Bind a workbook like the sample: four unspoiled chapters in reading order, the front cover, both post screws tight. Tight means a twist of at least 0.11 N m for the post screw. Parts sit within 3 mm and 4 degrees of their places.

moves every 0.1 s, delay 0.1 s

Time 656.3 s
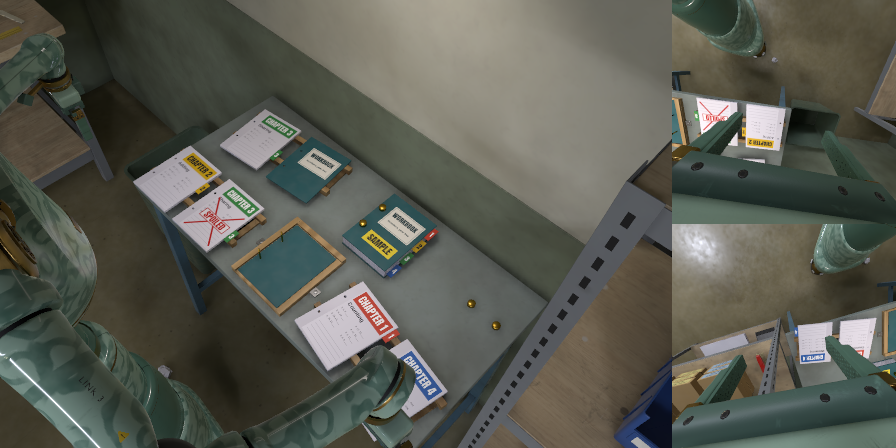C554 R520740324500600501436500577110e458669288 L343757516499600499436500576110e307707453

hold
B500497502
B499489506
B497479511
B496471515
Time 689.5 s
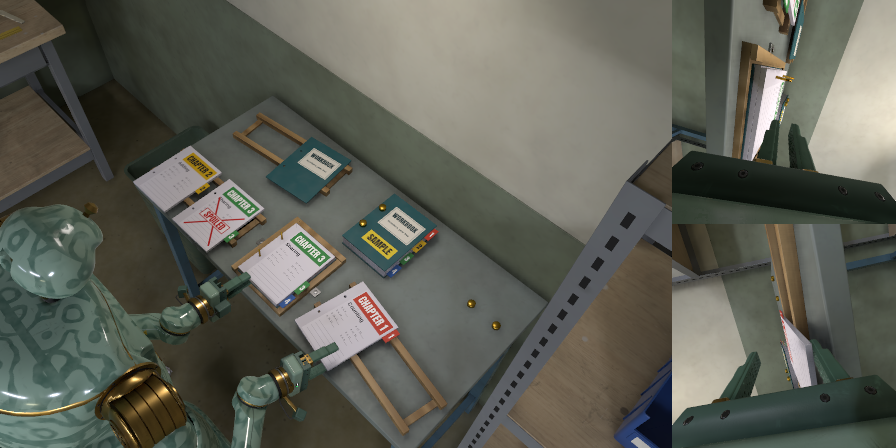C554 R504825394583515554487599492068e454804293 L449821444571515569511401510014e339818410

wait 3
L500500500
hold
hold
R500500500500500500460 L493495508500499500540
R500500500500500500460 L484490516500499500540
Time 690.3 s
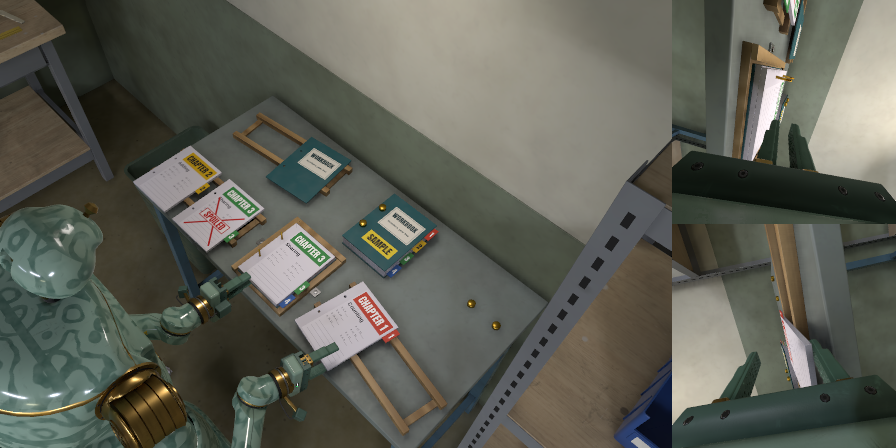C554 R504825394583515554487599492068e454804293 L449821444570515569511401510017e339818410

R500499500500500500460 L474488525500499500536
R499499500500500500470 L467489531
L462492533e463493524
L460497533
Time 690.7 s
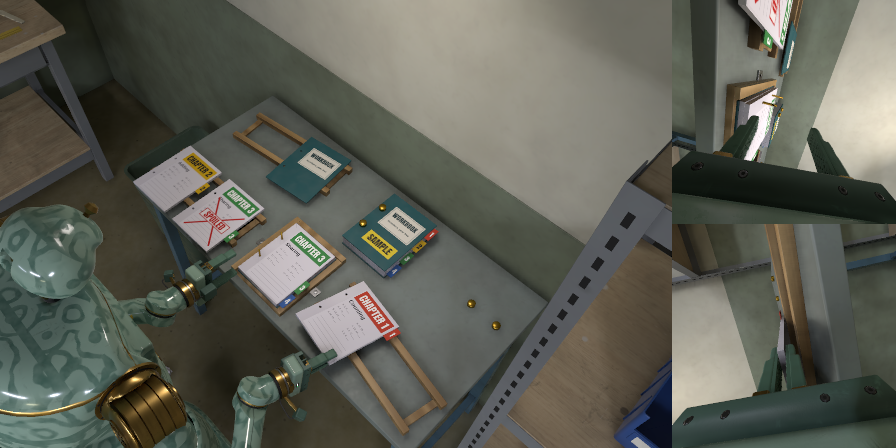C554 R504825394583515554487599492008e454804293 L438816455570515570511401510068e330818415

L458500533
L458500533
L458500534500499500500
L459500533
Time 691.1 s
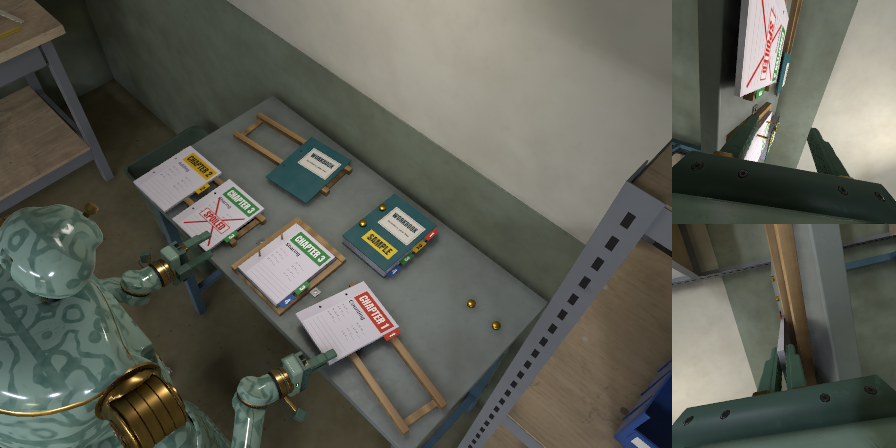C554 R504825394583515554487599492008e454805293 L420816469570515570511401510068e312812425

L459501533e461472521
L459501533
L458501533500499501500
L458501533
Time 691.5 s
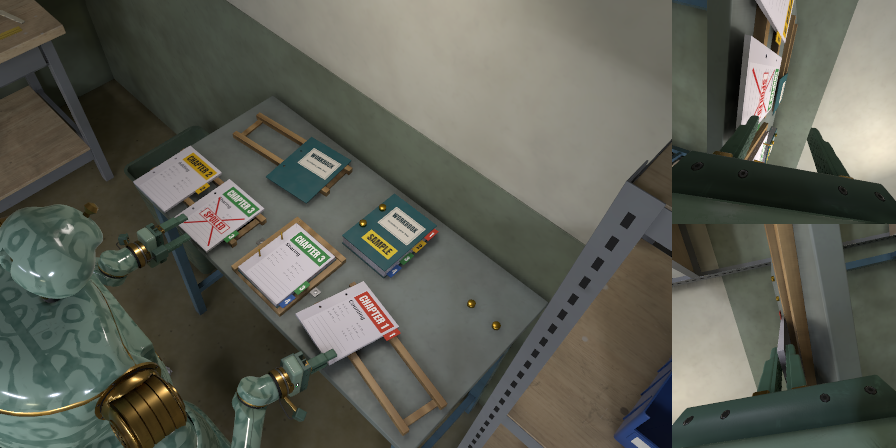C554 R504825394583515554487599492008e454804293 L403816483570515570511401510068e295800434

L458501533
L458501533500499500500
L458501533e478472500
L459502533
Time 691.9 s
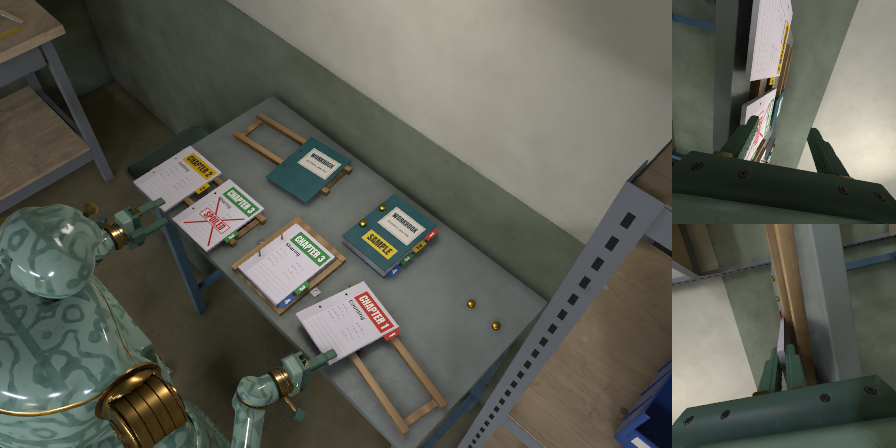C554 R504825394583515554487599492008e454804293 L385816496570516570511401511068e283786437

L463504530
L469506526
L474510524e498498495
L478512523e500498503
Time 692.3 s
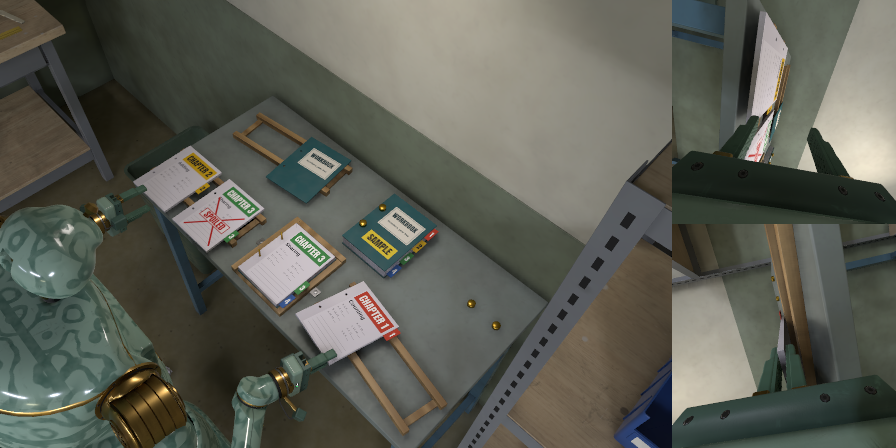C554 R504825394583515554487599492008e454805293 L371817508569515570511401511068e278780434

L482512519499499500500
L487510514
L493506507
L497502503
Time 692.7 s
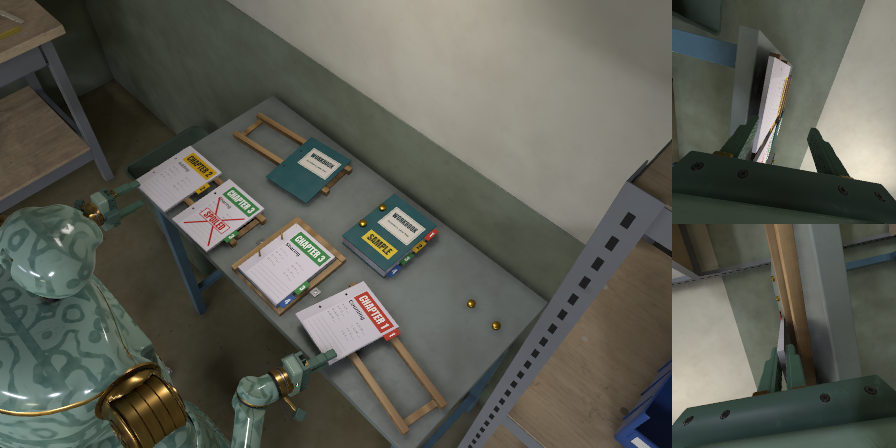C554 R504825394583515554487599492008e454805293 L365822515569516571511401511068e277778437

hold
hold
hold
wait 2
L505506505
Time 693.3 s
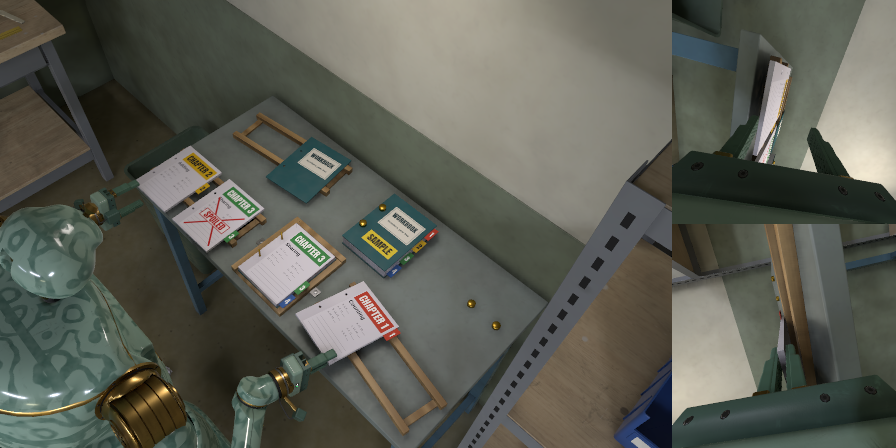C554 R504825394583515554487599492008e454805293 L364822516569516571511401511068e277778437

L511511511501501500500
L514510514
L515505514
L514501514
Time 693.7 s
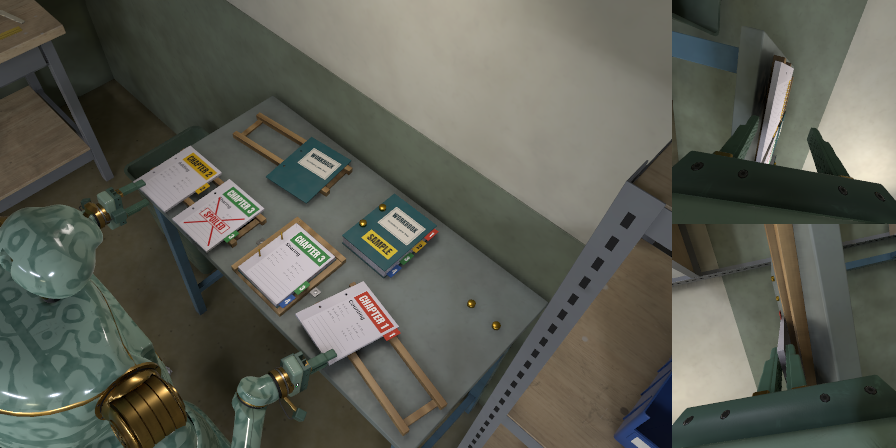C554 R504825394583515554487599492008e454804293 L368825520570515570511401510068e281781441

L513500513
L508500508
hold
hold
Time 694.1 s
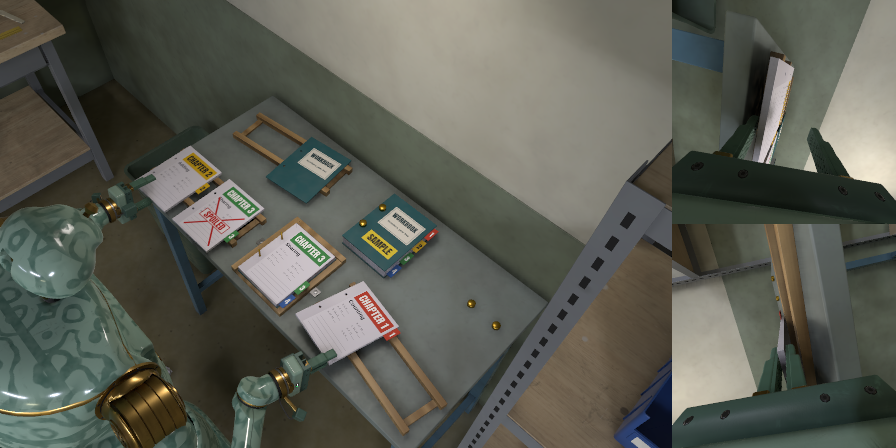C554 R504825394583515554487599492008e454804293 L373826525569515570511401510068e285785445

hold
L500499500500500500460
L500499500500500500460
L500499500500500500460
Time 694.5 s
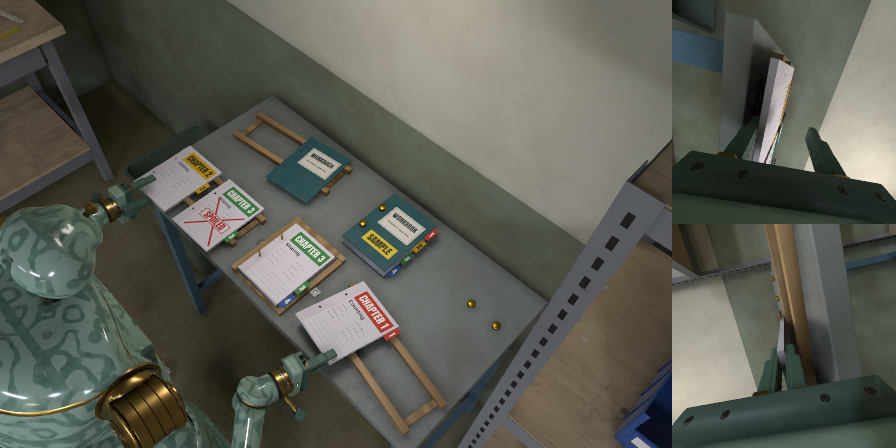C554 R504825394583515554487599492008e454805293 L373826525569515570511401511047e285785445

L500500500500500500472
hold
hold
hold
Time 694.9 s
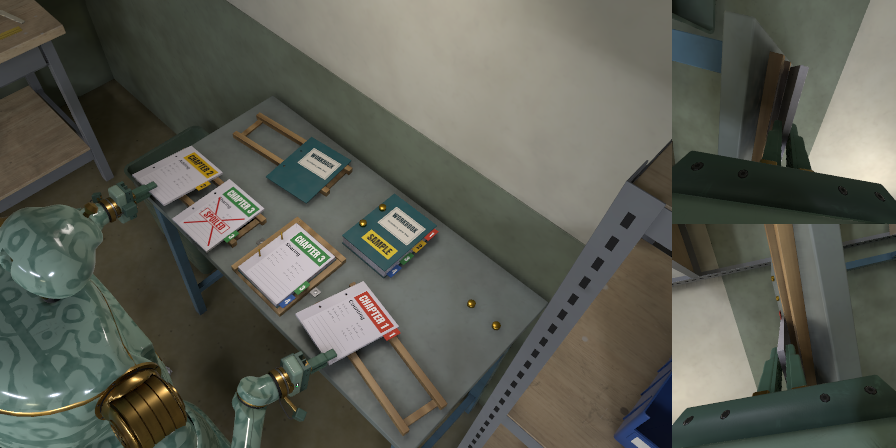C554 R504825394583515554487599492008e454805293 L373826525569515570511401510008e285785445

hold
L502488498500500500500
L507477494501500499500
L520472484503500497500e500506491
L532476474503501496500e504504500
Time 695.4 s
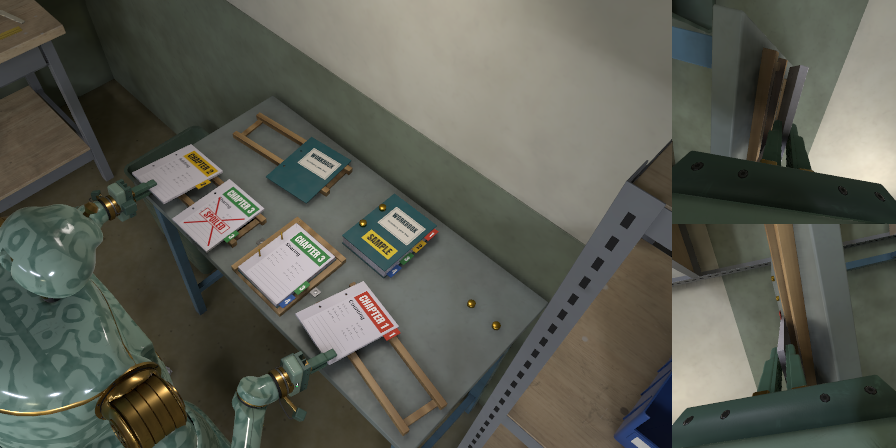C554 R504825394583515554487599492008e454805293 L374822524569515570511401510008e285786442

L539484468
L541492464
L541497462501500499500
L541497462
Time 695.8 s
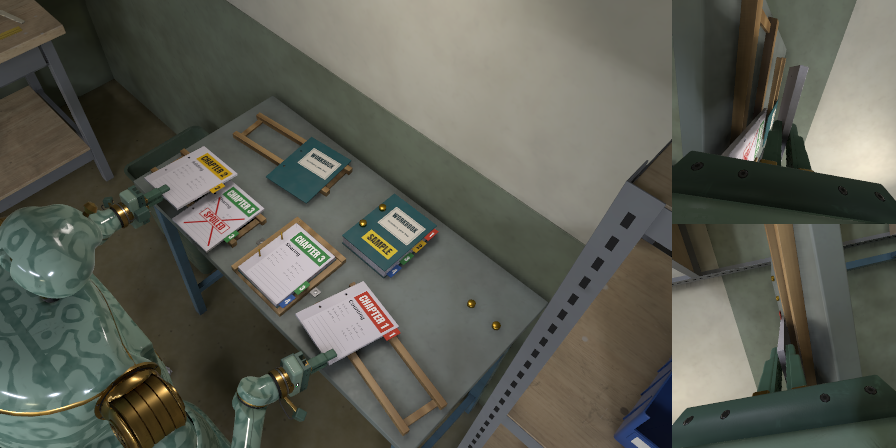C554 R504825394583515554487599492008e454804293 L389816512570512571508401508008e288788444

L541498462501501499500
L540498462e527527492
L540498463e530527490
L541498463501501498500e533527486
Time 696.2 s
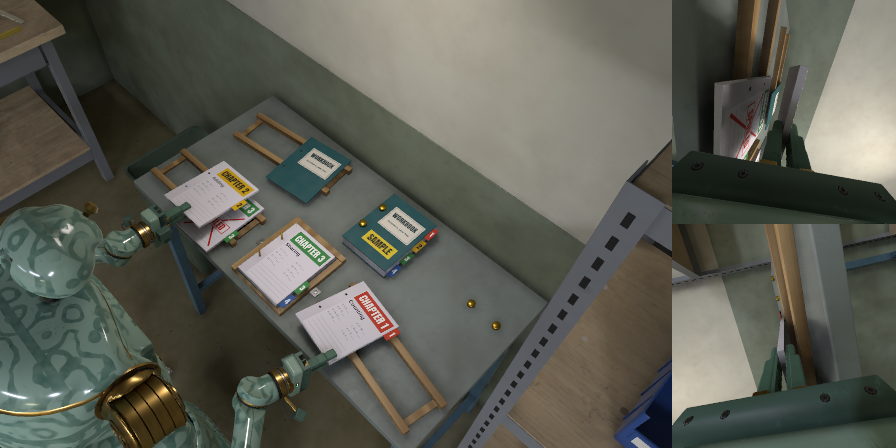C554 R504825394583515554487599492008e454804293 L406816496569511571508401507008e298799441

L541498463
L540497462
L540497462
L540497462501501499500
